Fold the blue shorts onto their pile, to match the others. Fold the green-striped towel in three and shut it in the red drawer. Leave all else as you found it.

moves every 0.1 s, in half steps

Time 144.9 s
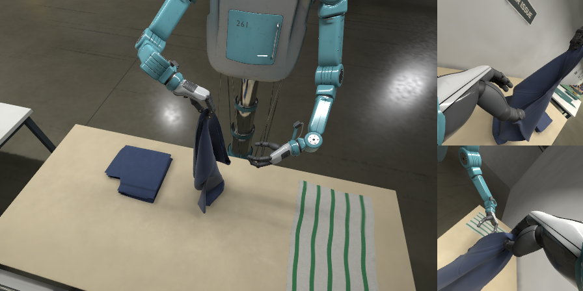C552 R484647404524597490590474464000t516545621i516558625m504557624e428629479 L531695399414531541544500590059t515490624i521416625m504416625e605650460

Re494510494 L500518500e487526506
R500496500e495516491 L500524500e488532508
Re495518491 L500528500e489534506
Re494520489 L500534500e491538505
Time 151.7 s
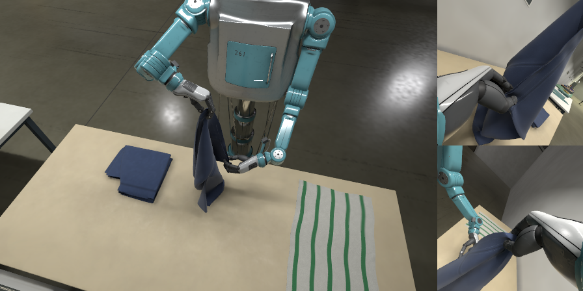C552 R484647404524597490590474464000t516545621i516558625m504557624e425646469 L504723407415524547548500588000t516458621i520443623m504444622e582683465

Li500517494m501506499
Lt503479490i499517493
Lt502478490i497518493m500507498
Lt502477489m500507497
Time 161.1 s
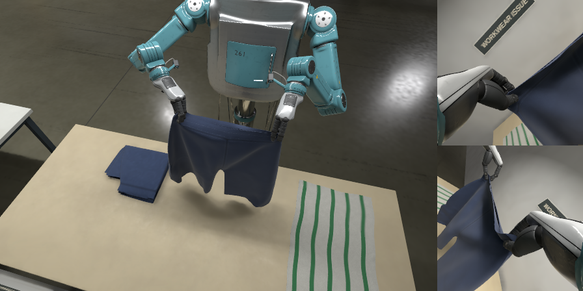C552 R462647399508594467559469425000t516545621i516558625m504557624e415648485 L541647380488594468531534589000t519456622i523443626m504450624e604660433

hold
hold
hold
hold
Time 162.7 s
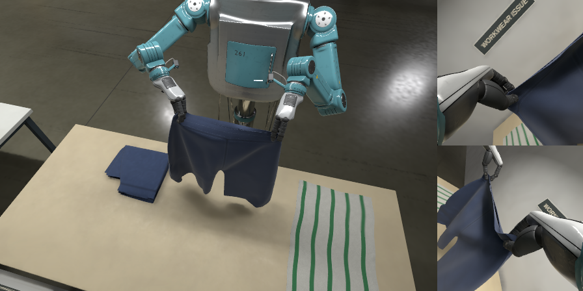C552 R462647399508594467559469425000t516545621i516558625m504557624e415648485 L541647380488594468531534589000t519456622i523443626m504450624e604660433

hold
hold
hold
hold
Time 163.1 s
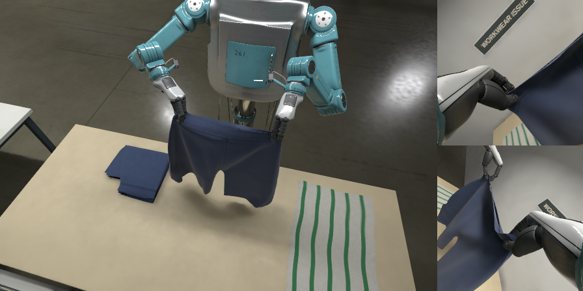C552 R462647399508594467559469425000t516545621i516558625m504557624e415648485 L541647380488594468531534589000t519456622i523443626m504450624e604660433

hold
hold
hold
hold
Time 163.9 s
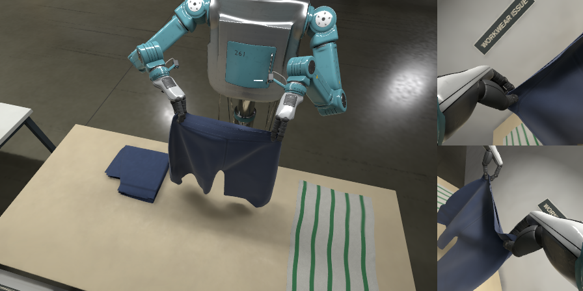C552 R462647399508594467559469425000t516545621i516558625m504557624e415648485 L541647380488594468531534589000t519456622i523443626m504450624e604660433

hold
hold
hold
hold
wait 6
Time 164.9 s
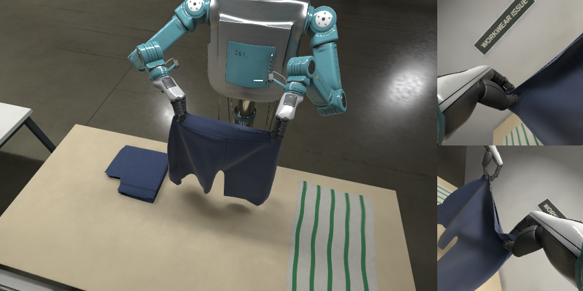C552 R462647399508594467559469425000t516545621i516558625m504557624e415648485 L541647380488594468531534589000t519456622i523443626m504450624e604660433

hold
hold
hold
hold
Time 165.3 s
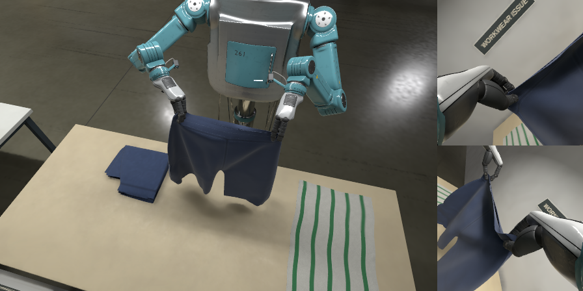C552 R462647399508594467559469425000t516545621i516558625m504557624e415648485 L541647380488594468531534589000t519456622i523443626m504450624e604660433

hold
hold
hold
R494500487 L501500485497504499500
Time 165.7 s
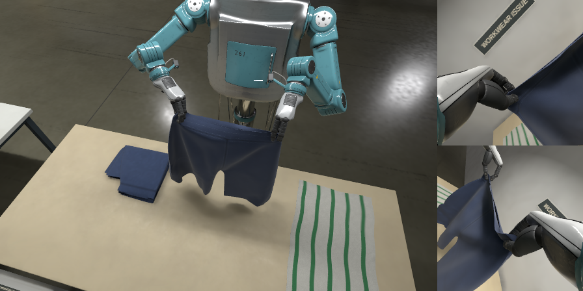C552 R462647399508594467559469425000t516545621i516558625m504557624e415648485 L541647380488594468531534589000t519456622i523443626m504450624e604660433

R491500473496502501500 L497502472495510497500
R488502464494502502500 L496502461494512496500
R489502459494502502500 L494502456494514496500
R487500454494504502500 L493500452493516498500
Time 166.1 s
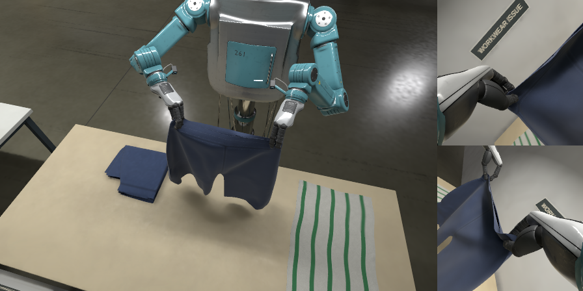C552 R461648391508593464558466426000t516545621i516558625m504557624e417648482 L539648372488593466540536584000t519456622i523443626m504450624e605659432

R485500448492504502500 L493500447493520498500m500507496
R486500444492504502500 L492500442492522496500
R485500440492504502500 L490500438492522494500
R484500438490504503500 L488502437490522495500
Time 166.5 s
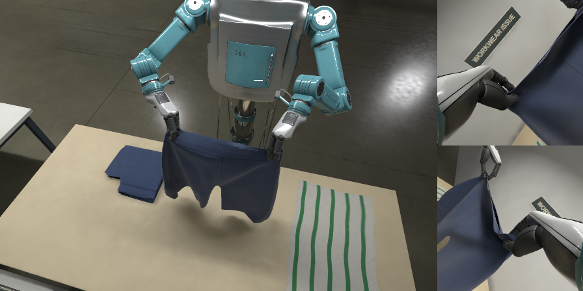C552 R458647381506591460557463426000t516545621i516558625m504557624e421648476 L537647361486592463552538576000t519456622i523443626m504450623e606655429

R484500438490502503500 L489502434490522495500
R486500437490502503500 L489500434491524497500
R485500435490504503500 L489500434491524497500
R486500437490504503500 L490502436491522497500
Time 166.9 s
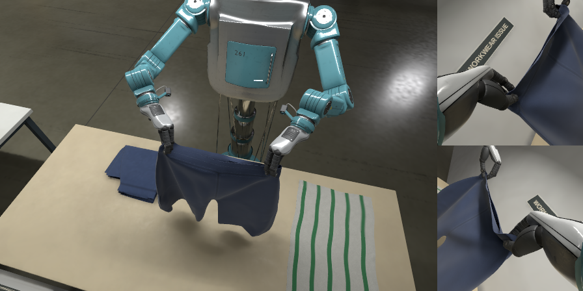C552 R456648367505589454556460428000t516545621i516558625m504557624e426646468 L534647348483590460565541564000t519456622i523443626m504451623e603649425

R486500439492504501500 L488502439491522497500
R488500443492504501500 L489500440491522497500
R488500445492504502500 L490498444491520497500
R488498451492504502500 L492500450492518496500
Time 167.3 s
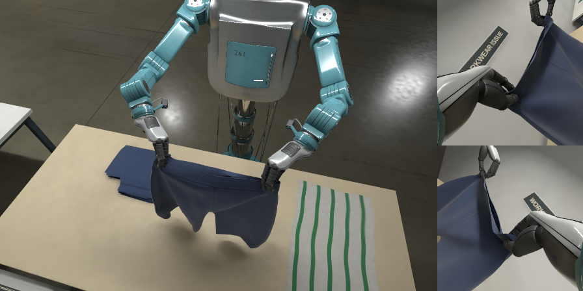C552 R453648353503586449555456429000t516545621i516558625m504557624e431642461 L530647334479588458576542549000t519456622i523443626m504451623e598642420

R490498457492502502500 L491500454492516496500
R491500461492502502500 L493500460493514498500
R491500467 L496500468495510497500
R496498480 L498502480497506499500
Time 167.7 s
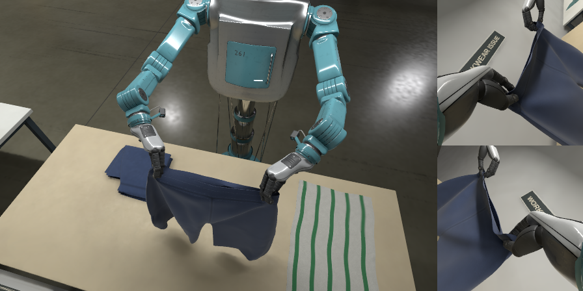C552 R451648346502584446554454430000t516545621i516558625m504557624e436639456 L529647327477587457581542541000t519456622i523443626m504451623e592635417

R498498494
hold
hold
hold
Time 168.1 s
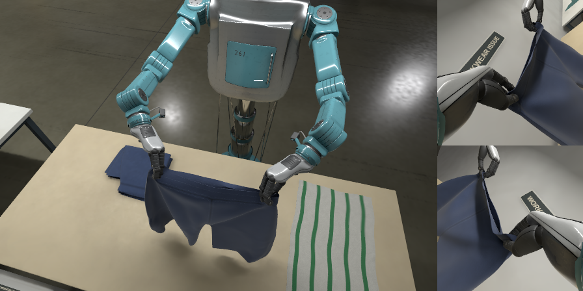C552 R451648346501584446554454430000t516545621i516558625m504557624e437638456 L529648326477587457582542540000t519456622i523443626m504451623e590633417

hold
hold
hold
hold
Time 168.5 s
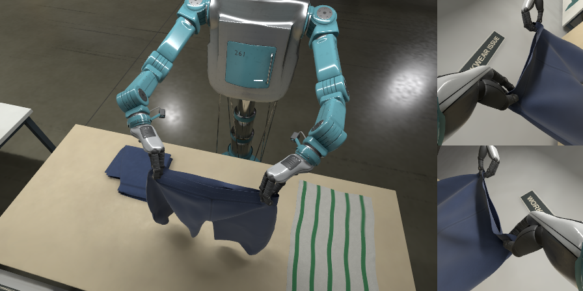C552 R451648346501584446554454430000t516545621i516558625m504557624e437638456 L529648326477587457582542540000t519456622i523443626m504451623e590634417

hold
hold
hold
hold
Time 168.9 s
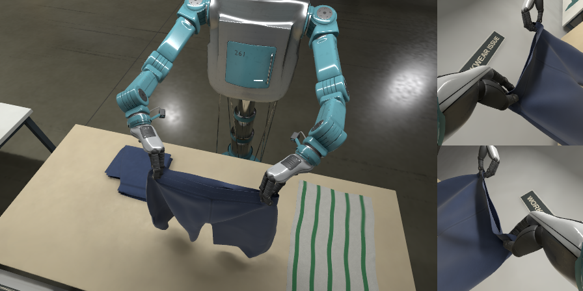C552 R451648346501584446554454430000t516545621i516558625m504557624e437638456 L529648326477587457582542540000t519456622i523443626m504451623e590634417

hold
hold
hold
hold
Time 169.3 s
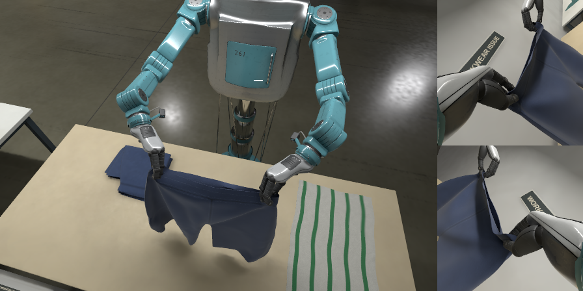C552 R451648346501584446554454430000t516545621i516558625m504557624e437638456 L529648326477587457582542540000t519456622i523443626m504451623e590634417

hold
hold
hold
hold
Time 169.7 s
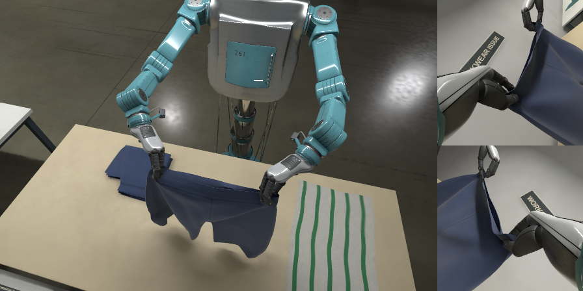C552 R451648346501584446554454430000t516545621i516558625m504557624e437638456 L529648326477587457582542540000t519456622i523443626m504451623e590634417

hold
hold
hold
hold
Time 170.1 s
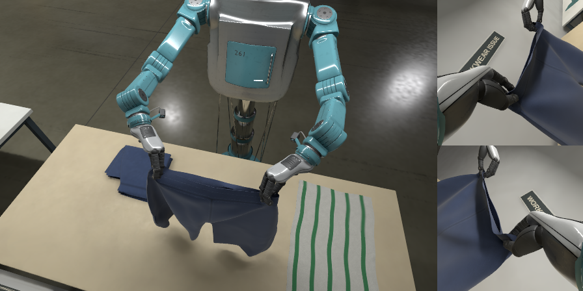C552 R451648346501584446554454430000t516545621i516558625m504557624e437638456 L529648326477587457582542540000t519456622i523443626m504451623e590634417

hold
hold
hold
hold
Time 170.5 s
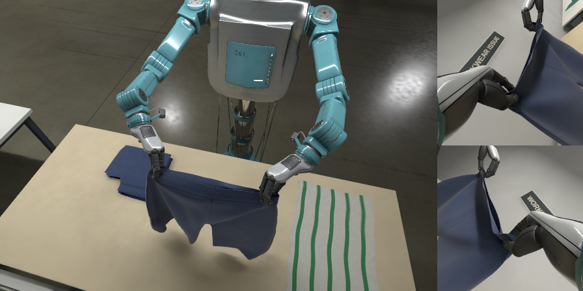C552 R451648346501584446554454430000t516545621i516558625m504557624e437638456 L529648326477587457582542540000t519456622i523443626m504451623e590634417

hold
hold
hold
hold
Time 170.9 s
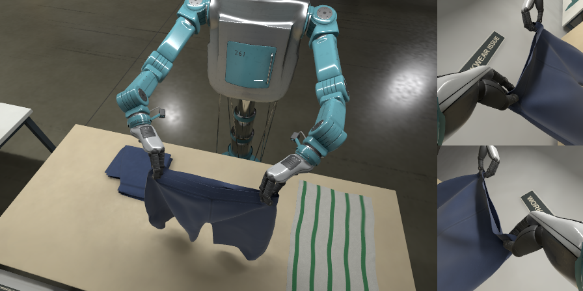C552 R451648346501584446554454430000t516545621i516558625m504557624e437638456 L529648326477587457582542540000t519456622i523443626m504451623e590634417

hold
hold
hold
hold
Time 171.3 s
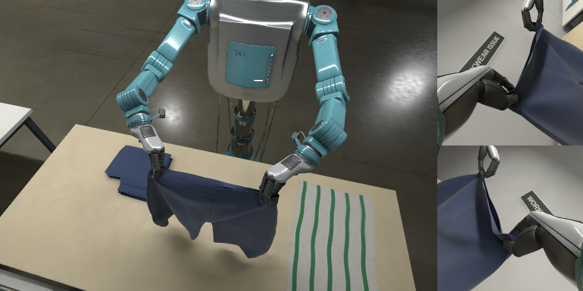C552 R451648346501584446554454430000t516545621i516558625m504557624e437638456 L529648326477587457582542540000t519456622i523443626m504451623e590634417

hold
hold
hold
hold
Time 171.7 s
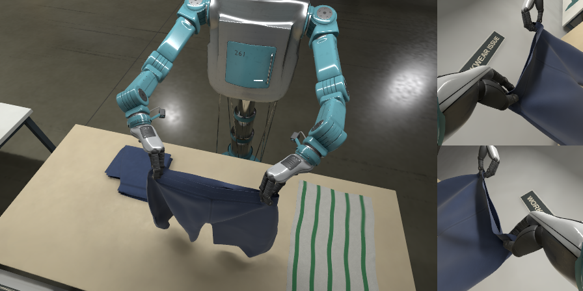C552 R451648346501584446554454430000t516545621i516558625m504557624e437638456 L529648326477587457582542540000t519456622i523443626m504451623e590634417

hold
hold
hold
hold
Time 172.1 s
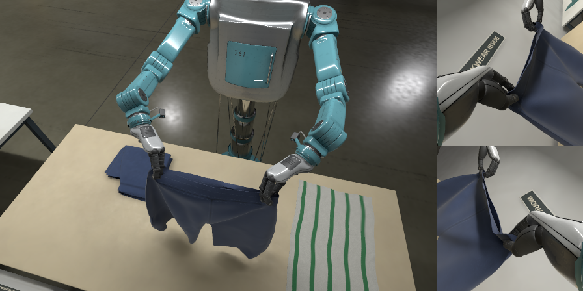C552 R451648346501584446554454430000t516545621i516558625m504557624e437638456 L529648326477587457582542540000t519456622i523443626m504451623e590634417

hold
hold
hold
hold
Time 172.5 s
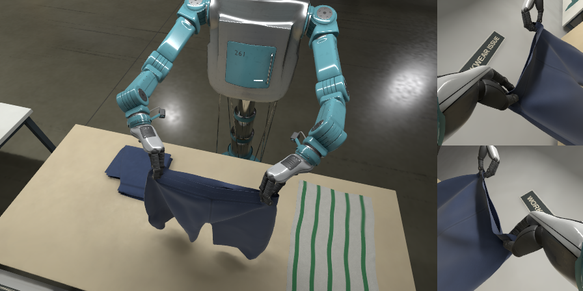C552 R451648346501584446554454430000t516545621i516558625m504557624e437638456 L529648326477587457582542540000t519456622i523443626m504451623e590634417

hold
hold
hold
hold
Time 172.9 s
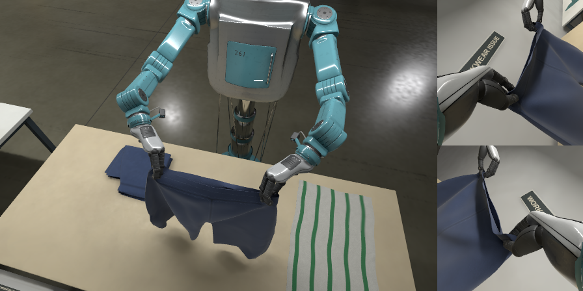C552 R451648346501584446554454430000t516545621i516558625m504557624e437638456 L529648326477587457582542540000t519456622i523443626m504451623e590634417

hold
hold
hold
hold
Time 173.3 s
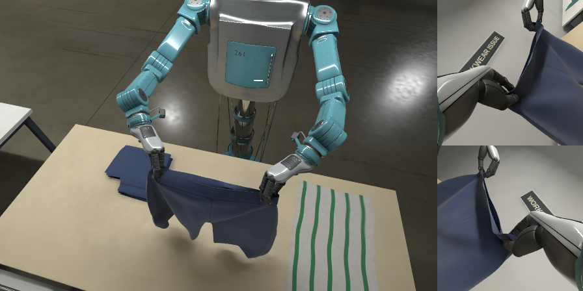C552 R451648346501584446554454430000t516545621i516558625m504557624e437638456 L529648326477587457582542540000t519456622i523443626m504451623e590634417

hold
hold
hold
hold
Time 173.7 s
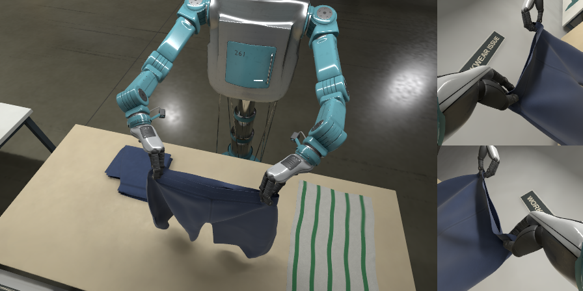C552 R451648346501584446554454430000t516545621i516558625m504557624e437638456 L529648326477587457582542540000t519456622i523443626m504451623e590634417

hold
hold
hold
hold
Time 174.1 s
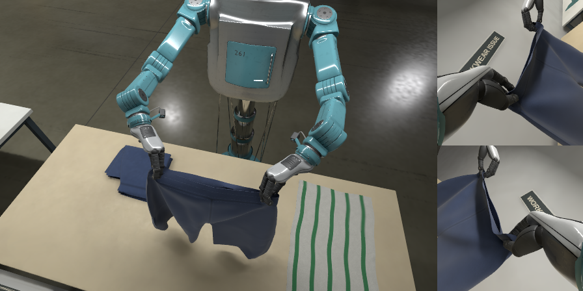C552 R451648346501584446554454430000t516545621i516558625m504557624e437638456 L529648326477587457582542540000t519456622i523443626m504451623e590634417

hold
hold
hold
hold
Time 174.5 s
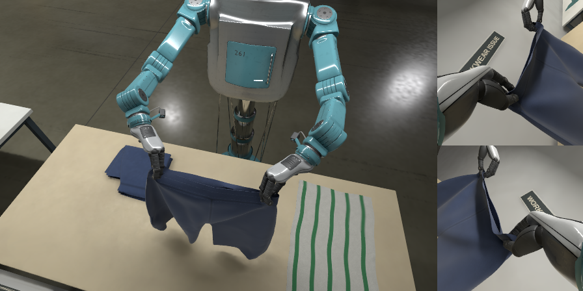C552 R451648346501584446554454430000t516545621i516558625m504557624e437638456 L529648326477587457582542540000t519456622i523443626m504451623e590634417

hold
hold
hold
hold
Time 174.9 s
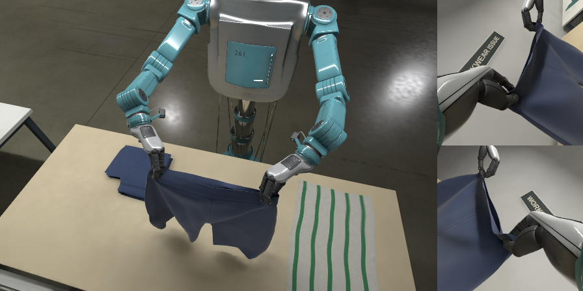C552 R451648346501584446554454430000t516545621i516558625m504557624e437638456 L529648326477587457582542540000t519456622i523443626m504451623e590634417

hold
hold
hold
hold
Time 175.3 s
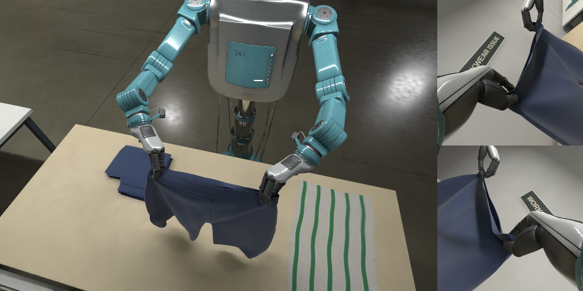C552 R451648346501584446554454430000t516545621i516558625m504557624e437638456 L529648326477587457582542540000t519456622i523443626m504451623e590634417

hold
hold
hold
hold
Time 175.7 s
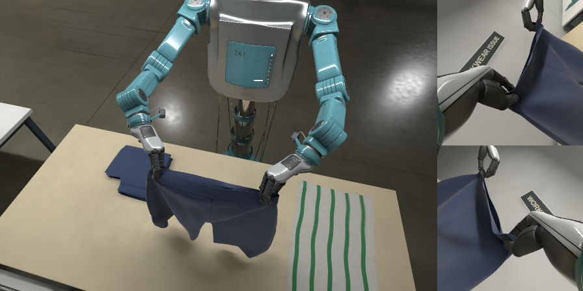C552 R451648346501584446554454430000t516545621i516558625m504557624e437638456 L529648326477587457582542540000t519456622i523443626m504451623e590634417

hold
hold
hold
hold
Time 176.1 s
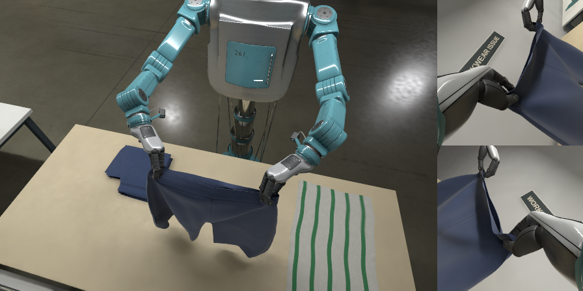C552 R451648346501584446554454430000t516545621i516558625m504557624e437638456 L529648326477587457582542540000t519456622i523443626m504451623e590634417

hold
hold
hold
hold
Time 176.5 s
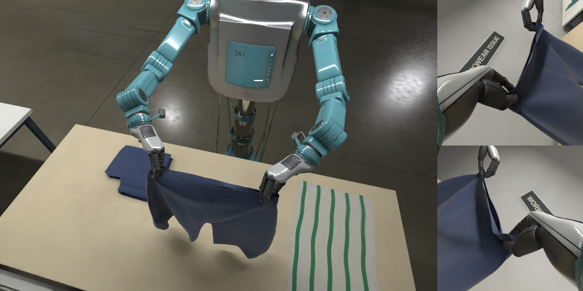C552 R451648346501584446554454430000t516545621i516558625m504557624e437638456 L529648326477587457582542540000t519456622i523443626m504451623e590634417

hold
hold
hold
hold
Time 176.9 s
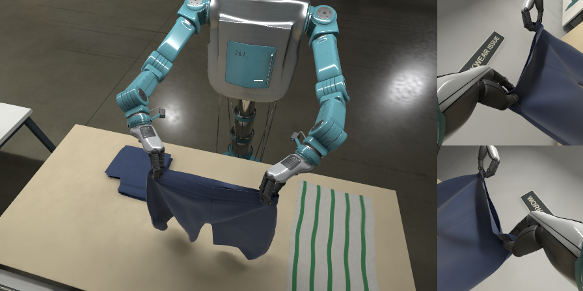C552 R451648346501584446554454430000t516545621i516558625m504557624e437638456 L529648326477587457582542540000t519456622i523443626m504451623e590634417

hold
hold
hold
hold
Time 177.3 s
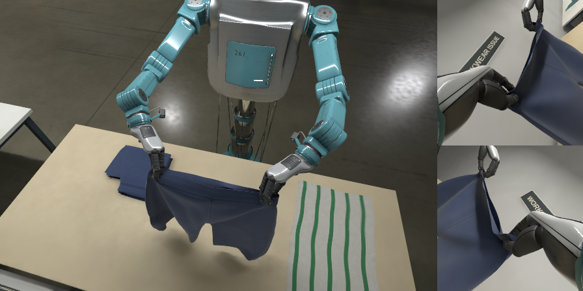C552 R451648346501584446554454430000t516545621i516558625m504557624e437638456 L529648326477587457582542540000t519456622i523443626m504451623e590634417

hold
hold
hold
hold
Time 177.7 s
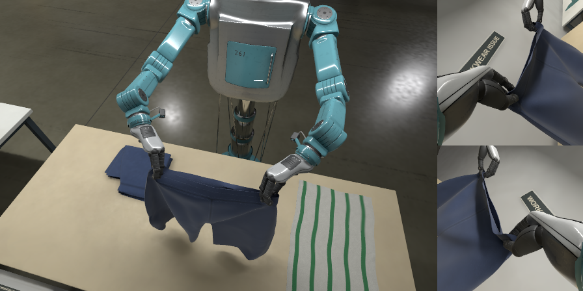C552 R451648346501584446554454430000t516545621i516558625m504557624e437638456 L529648326477587457582542540000t519456622i523443626m504451623e590634417

hold
hold
hold
hold
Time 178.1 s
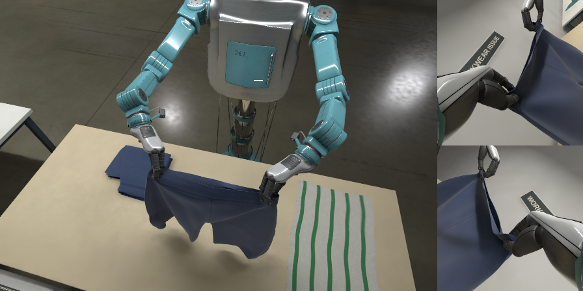C552 R451648346501584446554454430000t516545621i516558625m504557624e437638456 L529648326477587457582542540000t519456622i523443626m504451623e590634417

hold
hold
hold
hold
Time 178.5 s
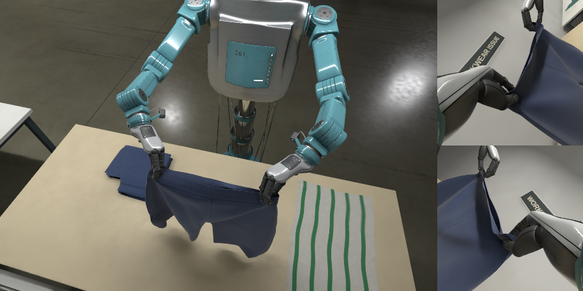C552 R451648346501584446554454430000t516545621i516558625m504557624e437638456 L529648326477587457582542540000t519456622i523443626m504451623e590634417

hold
hold
R500514506498500501500 L504514505499498503500
R502528512 L506528511
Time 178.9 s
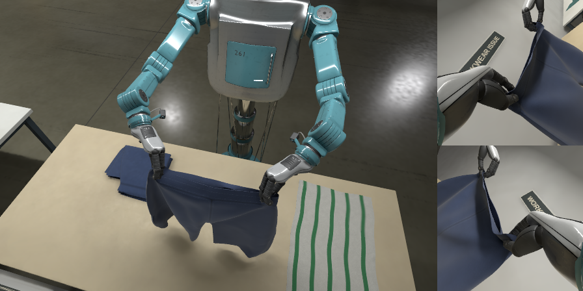C552 R451648346501584445554453430000t516545621i516558625m504557624e436639456 L529648327476587456581542540000t519456622i523443626m504451623e591635417

R504538518498500501500 L507538516499496503500
R504536520 L506538519499496503500
R504538524496500501500 L507542523499496503500
R505538528 L509540527499496503500
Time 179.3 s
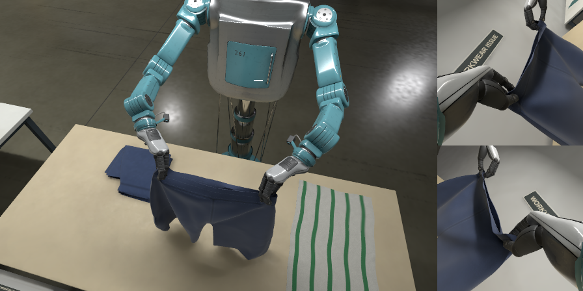C552 R452657350501582443555452431000t516545621i516558625m504557624e435646461 L530658331476586455579544542000t519456622i523443626m504451623e595643420

R507538535 L509540535499496503500
R509538541498500501500 L513538540
R511538547 L513538546499496503500
R510538551498500501500 L514538550497496503500
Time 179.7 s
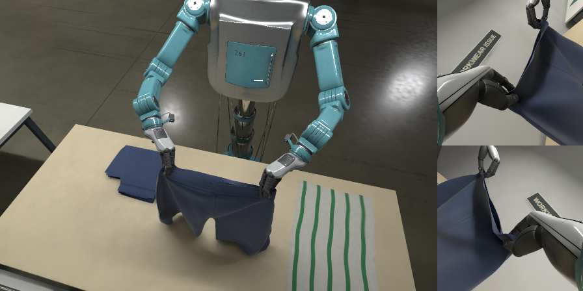C552 R454664358501582442555452432000t516545621i516558625m504557624e432654469 L532664338476585453578545543000t519456622i523443626m504451623e602653426

R511540553498502501500 L515540552
R511544553 L515544552499498503500
R511546553498500501500 L515548552499496503500
R511550553 L513550553499496503500
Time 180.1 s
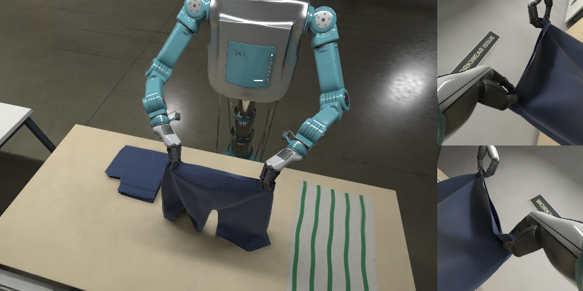C552 R457675370500581441555451432000t516545621i516558625m504557624e430662481 L535675351476584451576548545000t519456622i523442626m504451623e609662436

R512552555498500501500 L514550554499496503500
R512554557498500501500 L516552556
R512554557498500501500 L516556556500496500500
R512556557498500501500 L514556556499496503500
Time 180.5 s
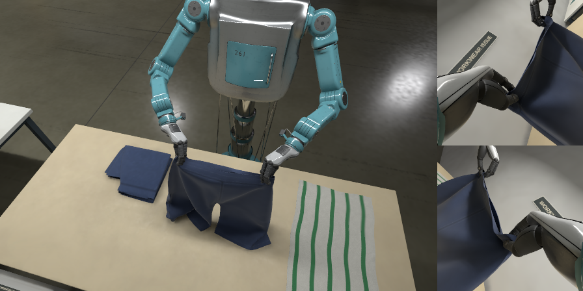C552 R460684380500580440555450433000t516545621i516558625m504557624e429668493 L537684361476583450574549546000t519456622i523442626m504451623e614670447

R513558559498500501500 L514558556499496503500
R513560559498500501500 L517558558499496503500
R513560559498500501500 L515560558
R514560561498500501500 L515560558498496501500
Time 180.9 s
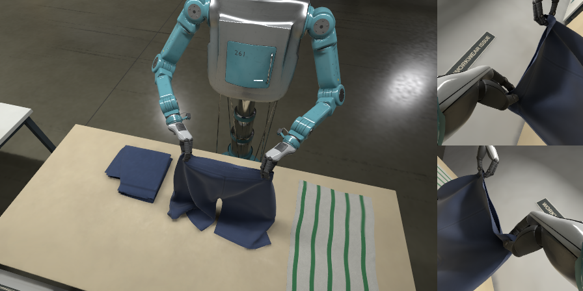C552 R463698394500579439555449434000t516545621i516558625m504557624e430673506 L541698374476582448572551548000t519456622i523443626m504451623e618677461

R514562561 L515560558498496501500
R513562559498500501500 L515562560499496503500
R513562559496500501500 L515560560
R514564561 L515560558499496503500
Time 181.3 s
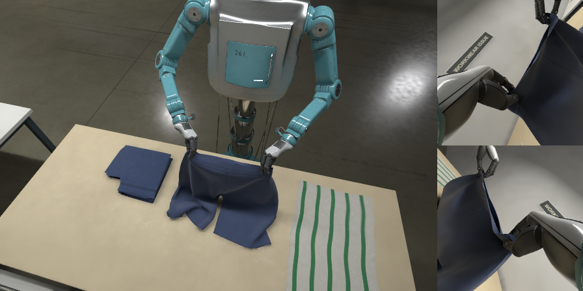C552 R466709405500578437555448435000t516545621i516558625m504557624e431674518 L543710385476581447570553549000t519456622i523443626m504451623e620680476

R514564561 L515560558
R513562559498500501500 L515562558498496501500
R515560558 L515562558498496501500
R514560556499500503500 L514562556499496503500
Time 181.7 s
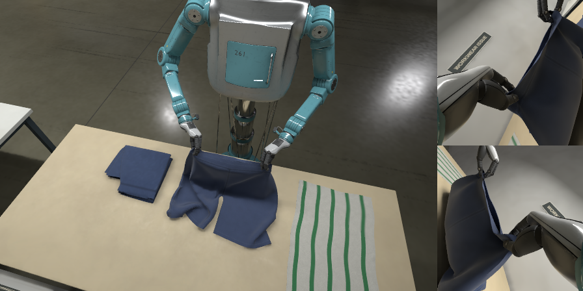C552 R469724419500577436555447436000t516545621i516558625m504557624e433674527 L547724399476580445567554550000t519456622i523443626m504451623e620681489

R514560556 L514558556
R512558555498502501500 L514558554499496503500
R512556555 L514558554
R512552549498500501500 L514552548498496501500
